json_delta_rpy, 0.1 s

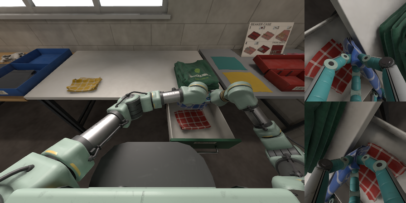R 546 -370 850, 57 -1 -82, -82 0 -57, 3, tips 0 -13 146, 8 4 147, -7 2 148. L 546 -212 850, 57 -10 -81, 82 3 57, 4, tips 0 14 145, 7 -4 147, -8 -2 147. Base. Head 0 49. Camera 104 -3 1341, 66 0 -75, 0 -100 0

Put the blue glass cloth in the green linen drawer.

{"right": {"position": {"x": 0.1, "y": 0.1, "z": -1.9}, "grip": 0.21}, "left": {"position": {"x": 0.3, "y": -0.3, "z": -1.8}, "grip": 0.19}}
